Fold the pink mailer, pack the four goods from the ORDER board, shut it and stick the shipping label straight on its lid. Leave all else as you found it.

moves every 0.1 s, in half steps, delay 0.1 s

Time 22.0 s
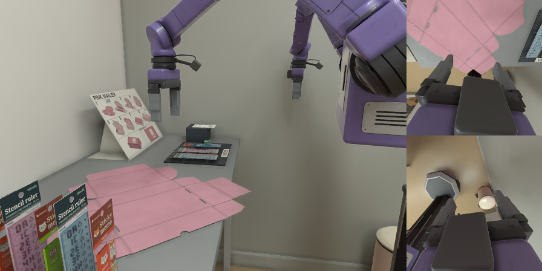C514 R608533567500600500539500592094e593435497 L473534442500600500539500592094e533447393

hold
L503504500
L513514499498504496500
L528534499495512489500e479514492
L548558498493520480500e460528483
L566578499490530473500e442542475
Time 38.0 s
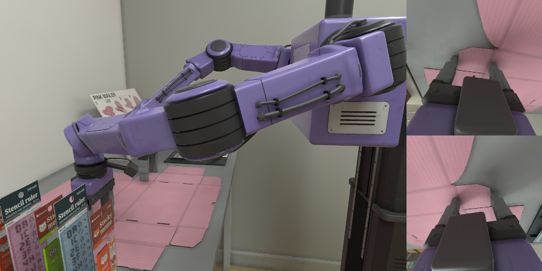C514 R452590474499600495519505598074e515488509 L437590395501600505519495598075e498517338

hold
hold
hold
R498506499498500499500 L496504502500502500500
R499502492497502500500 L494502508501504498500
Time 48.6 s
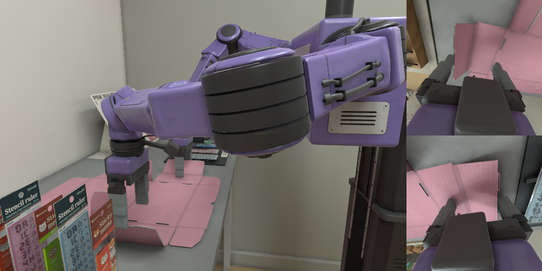C514 R481590483500600497521503598093e525474522 L461574384500600498520502598093e509508317

R498500499 L483508425511502498500
L480540413
L485576432506500499500e531526475
L494592471
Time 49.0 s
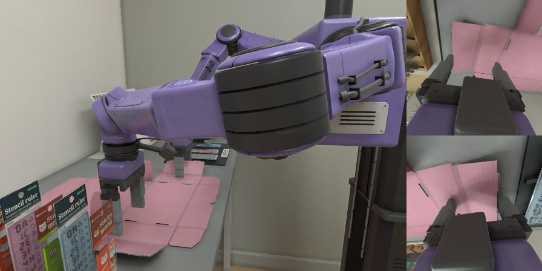C514 R481590483500600497521503598093e525474522 L459576375501600502520498598093e514508312

L500582497
L501552508
hold
hold
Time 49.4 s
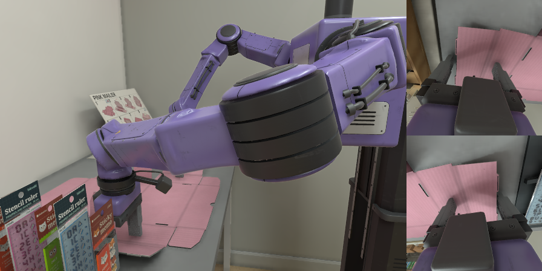C514 R481590483500600497521503598093e525474523 L458590372501600503520497598093e514513312

hold
hold
L502500507
L505496514503500500500
R502502501506500499500e495502494 L504486518510500497500
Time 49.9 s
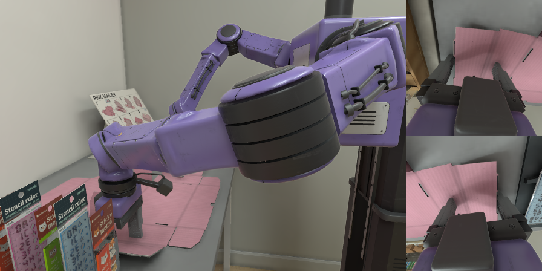C514 R481590483499600497521503598093e525474523 L458590372501600503520497598092e514513313

R500506503511500498500 L503472520521500495500
L505446526530500492500
L507428538535500493500e517486480
L511428555526500495500e501488496
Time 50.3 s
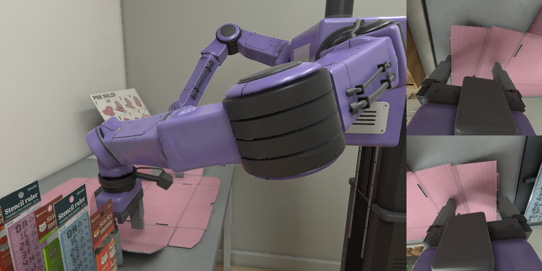C514 R481590483500600501521499598092e524473521 L459584376503599515520484597093e516511310

L514442572e486496512
L517472582504500498500e471504529
L517498582496500499500
L516524576489500502500
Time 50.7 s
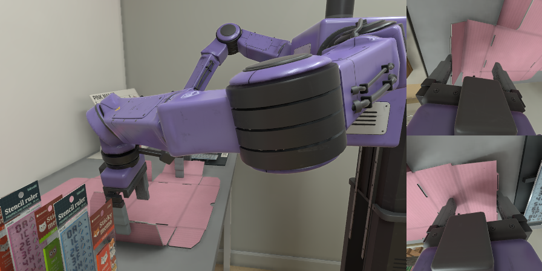C514 R481590483500600501521499598092e524474521 L462575388505597523520477595094e513511313

L515542571482500504500
L511558555474500505500
R500506500501500498500 L508566540468500506500e457524572
R500494497489500502500 L505556524458500509500e457516575
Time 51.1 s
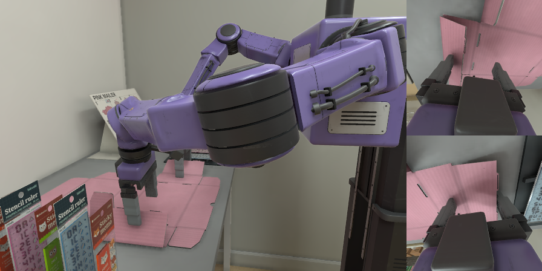C514 R481590483500600500521500598093e524474521 L464582399503599511520488597093e505513324

R498476489474500505500 L502540511456500510500e461508573
R495446476462500507500 L499520504464500508500
R492422464461500509500
R489424445472500507500
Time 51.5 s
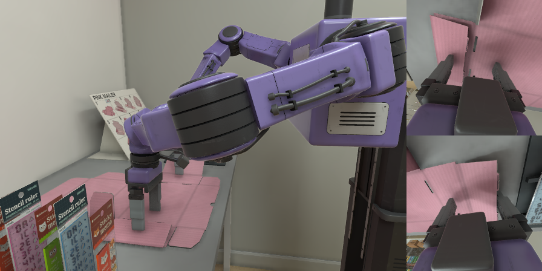C514 R481584481497599485521515597093e532474531 L464588401498599488520512597093e500514334

R484442427
R480472419497500500500e471488461
R482500420504500498500
R483524428510500497500
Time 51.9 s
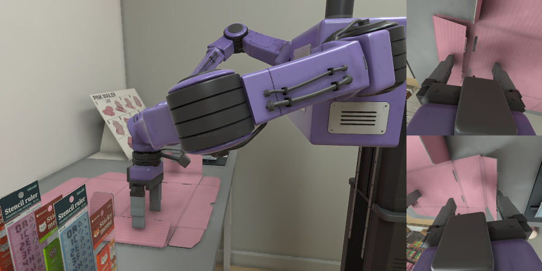C514 R479575471495597477520524595093e531471529 L464588401498599487520513597092e499514334

R484540434517500497500
R487556446526500495500
R491566458533500492500
R495556476542500491500e450522382
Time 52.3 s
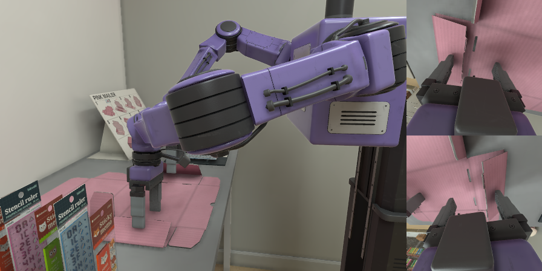C514 R477581460497599486520514597093e521472514 L464588401498599487520513597092e499514334

R497536490542500491500 L500502497503500500500
R500498503511500498500 L498484493521500495500
R502466511476500505500 L498462486542500491500
R504442528457500511500 L492442470547500490500e551492411
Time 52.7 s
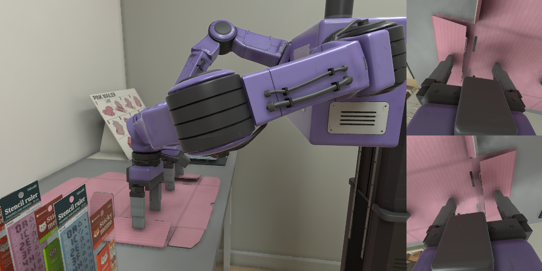C514 R476587457502600508521492598093e515474497 L464588401498600490520510597093e500514332

R508438543457500511500 L491438458543500492500
R513452557470500508500e561494617 L487452446529500494500
R519470561e554498589 L490470436
R540484557504500498500e540478544 L513484428496500499500
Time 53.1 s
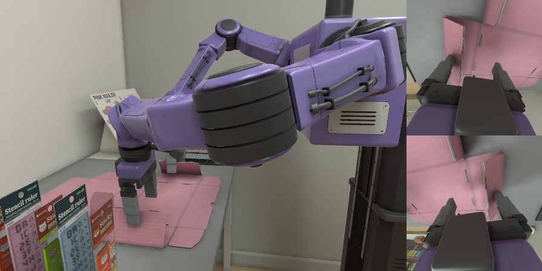C514 R478577464496599484520517596093e526470521 L463578394503599517520483596093e510511316

R567490547519498494500e528456506 L540490428480500503500
R591494522522500494500e519446481 L574496440479500505500
R603502499517500497497e515448473 L594502460485500504497
R605514478510500497500e503458465 L604514477492500501500
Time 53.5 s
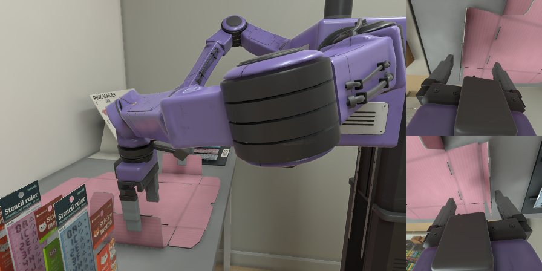C514 R486576471498600490520510597093e530465522 L468576383502599510520490597093e515509310

R597528469507500498485e490472453 L599528491494500501485
R567554463e465498440 L577554507496500499500
R538572458e450522433 L552572521
R515560469 L526560522
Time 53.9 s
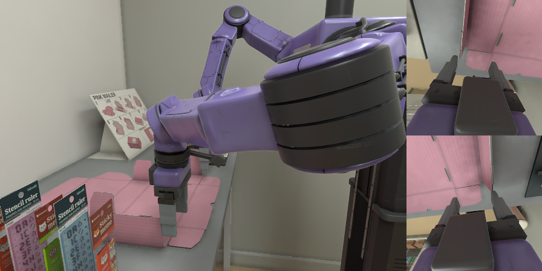C514 R503582466499600495520505598075e526461512 L486582381501600505520495598075e522510305

R505534484
L504510505
hold
hold
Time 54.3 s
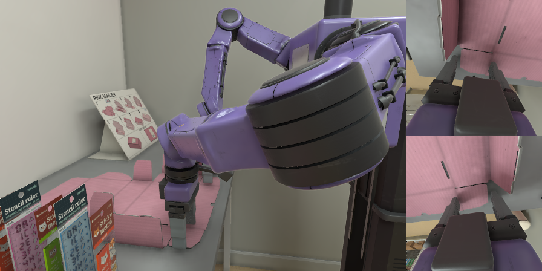C514 R505588463499600495521505598075e523463508 L488588384502600505520495598075e520512307

hold
R498510496497500500500 L497512500
R496518495 L499520502502500501500
R496516492 L499518504
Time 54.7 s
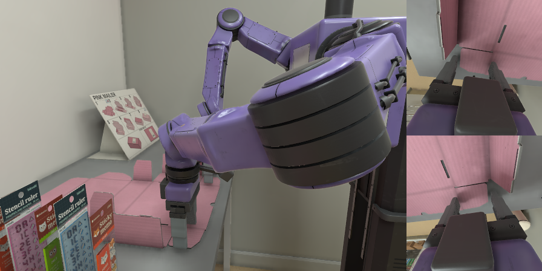C514 R504589463499600495521506598075e523464508 L488589384502600505520495598075e520512307

R497506490 L500508507
R497500488 L502502511
R495500486500500500500 L502500514500500500500
R495496489506500499500 L502498514497500500500
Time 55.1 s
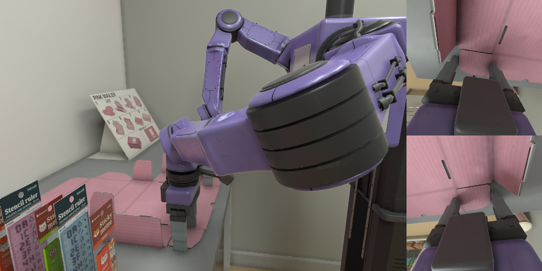C514 R504590461499600495521505598075e522464506 L488590384501600505520495598075e519513308

R496490492510500500500 L502490511492500501500
R497472488508500499500 L502472514
R497452483 L504452518497500500500
R495438474e522470511 L509440529
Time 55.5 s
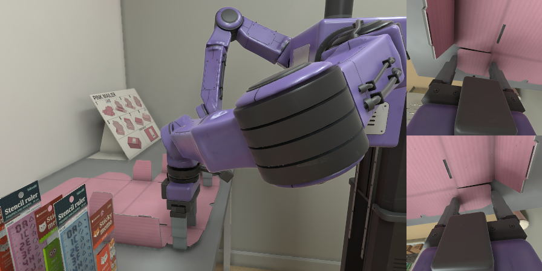C514 R504588461500600500521500598076e522463503 L488589385500600500520500598076e517513309

R493438465e522474511 L510438537e483488513
R492454467 L508454536
R494476481 L506476522
R502506524490498503500 L495506479508500499500
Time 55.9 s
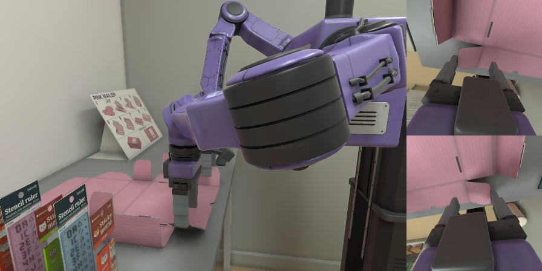C514 R503578457500600501521499598075e525458504 L489579389500600498520502598075e515510311

R511532560488498503500 L488534442514500498500
R515562561488500503500e497532548 L487564441
R511578533 L493578465
R504564501 L501562498
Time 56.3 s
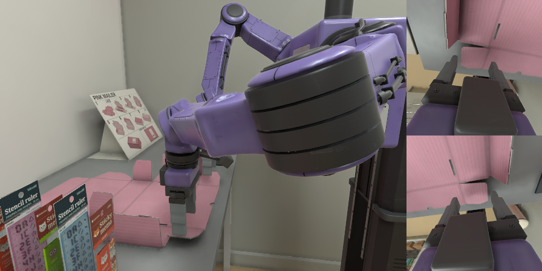C514 R504582463499600496520504598075e526460510 L488583383501600504520496598075e521510306

R495534484501500498500 L503532517503500500500
R493510482508500499500 L504496525508500499500e498508503
R495506486514500498500 L506476532518500496500e506502495
L507448538526500495500e516490485
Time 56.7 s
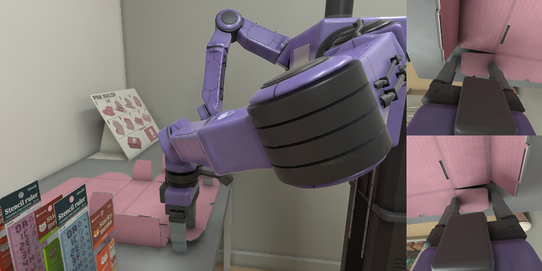C514 R504590462499600497521503598074e521464505 L488589385501600507520493598075e521512307

R499506494507500498500 L510428544533500492500e519480481
L515426568532500494500e501488498
L519440586526500495500
L521466593535502493500
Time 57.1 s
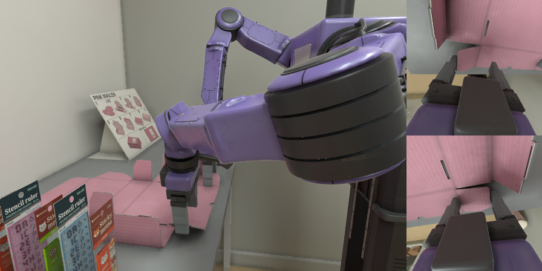C514 R504590462500600501520499598073e521464503 L490578392505597523519477595075e521510306

L517484582548500488500
L515506568562500486500
L510520554566500484500
L505532541558500488500e532534486
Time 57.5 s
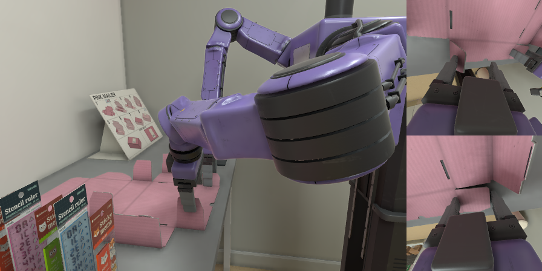C514 R504590462500600501520499598073e521464503 L493576406511587548518450585075e523513305

R499506494500500500500 L501536526546498492500
R497494488486500502500 L501532513528498496500
R495476479471500506500 L499522504
R492448470462500507500e542492585
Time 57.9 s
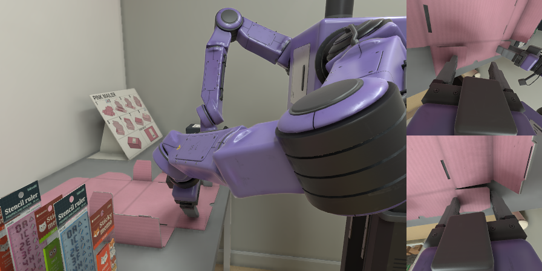C514 R504589461499600497520503598076e522464507 L494580411514571569515430570073e527517304

R489424457458500509500e550490587 L499514504501500498500
R484424434467500508500e535490553
R480438413474500505500e513496517
R477464409467500508500e498518513
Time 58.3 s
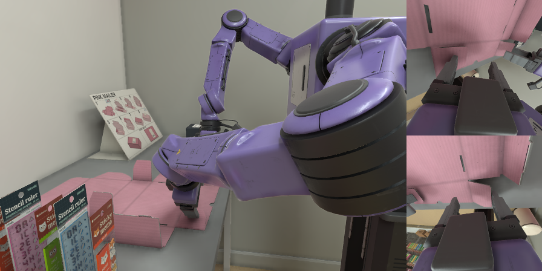C514 R503579456495597478520522595075e528462517 L494581411514572568515430570074e527517304

R477486416453500510500
R481506431439500512500
R486520445433500513500
R488530459441500513500
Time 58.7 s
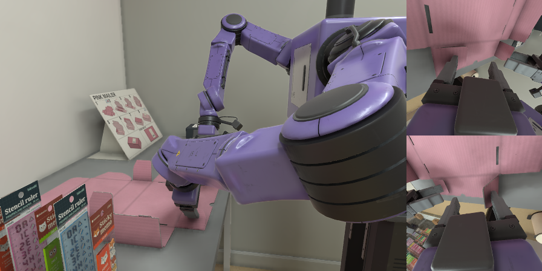C514 R500575441491589456518545588075e527467521 L494581411514571569514430569073e527517304

R492536474453500510500e513618567
R495532486471500506500e513592549
Re508550526 L500510503500500500500
R499498502506500499500e493478485 L500496500492500501500
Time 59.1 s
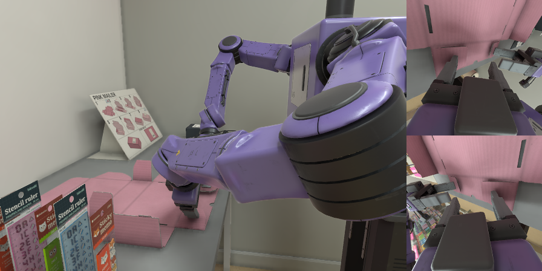C514 R499580435486571431514570570074e529486532 L494581411514571569514430570074e527517304

R498482506519500494500e487432461 L498482493482500504500
R501472518539500491500e488400442 L496472482465500507500
R506466529550500489500e494392434 L494466471452500512500
R512476544561500488500e496402428 L492476460441500513500
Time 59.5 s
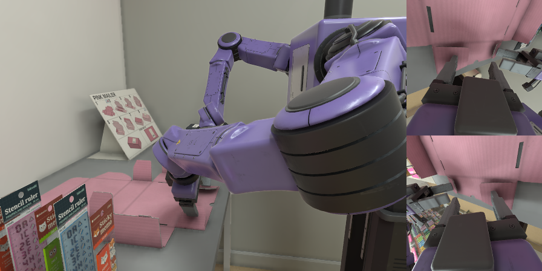C514 R499577437488580441516560578075e527473524 L493578409513580559516440578075e524514305

R512484551561500488500e499420430 L488482452439502515500
R508478546548500488500e507438453 L480466453448510517500
R507464535534500495494e518450476 L474444458460524518500
R511460525525502503500 L469440472470540520500
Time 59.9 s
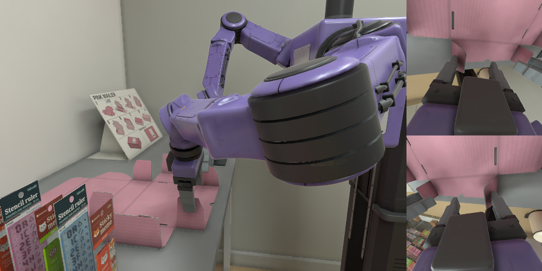C514 R500574444493594466519534592075e527463516 L492574402507594533521467592075e519511307

R515468521523504512494 L467456484478556523500
R517484517526504519500 L463474493482564524500
R517496515525504523494 L460486493482568524500
R516504512524504525500e526432373 L459490495483568523500e478502523
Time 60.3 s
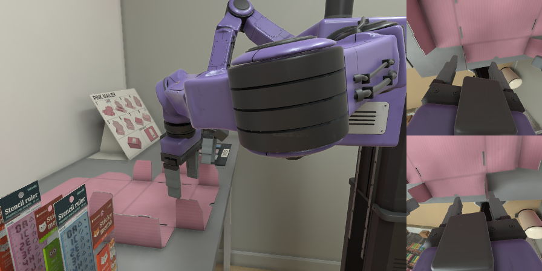C514 R503568448486597482519520596056e533448503 L485566399500599516554487583075e514507312

R518508513522504524493 L458490496485568524500e483506520
R519512514522504524500 L460490500486568522500e485504517
R519514514521504525491e508490414 L460488500485568524500e488504513
R515520513523504527500e493506428 L458490499485568524500
